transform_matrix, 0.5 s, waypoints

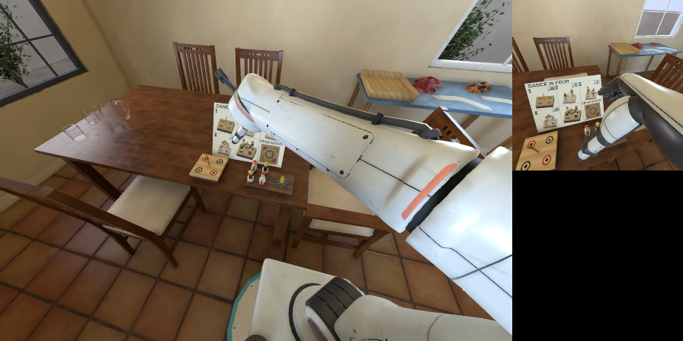R 510 307 1124, 30 44 -85, 85 -52 3, 136, tips 21 -16 175, 30 148 177, 6 149 178, -18 150 173, -40 147 146. Camera 16 176 1487, 64 16 -76, 24 -97 0
matrix: 0.432 0.851 0.298 0.510 0.729 -0.524 0.441 0.307 0.531 0.027 -0.847 1.124; gripper: 0.136; thumb: 0.021 -0.016 0.175; index: 0.030 0.148 0.177; middle: 0.006 0.149 0.178; ring: -0.018 0.150 0.173; little: -0.040 0.147 0.146

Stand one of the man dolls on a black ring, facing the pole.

matrix: 0.433 0.901 0.030 0.601 0.901 -0.431 -0.051 0.272 -0.033 0.049 -0.998 0.995
